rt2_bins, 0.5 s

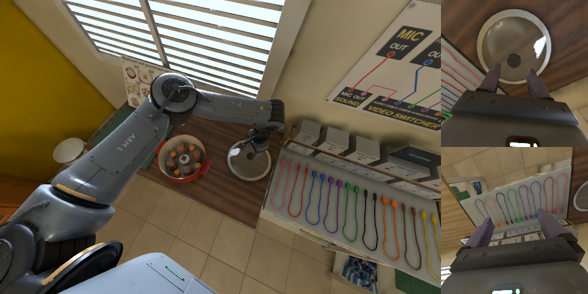R 413 -490 1196, 0 0 -100, 0 100 0, 94. L 552 35 912, 0 0 -100, 66 75 0, 56. Base. Head 29 64. Camera 214 30 1557, 38 21 -90, 48 -88 0

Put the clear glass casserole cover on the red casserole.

0 128 128 128 128 128 128 0 131 125 93 128 128 128 102 128 128 128 128 128
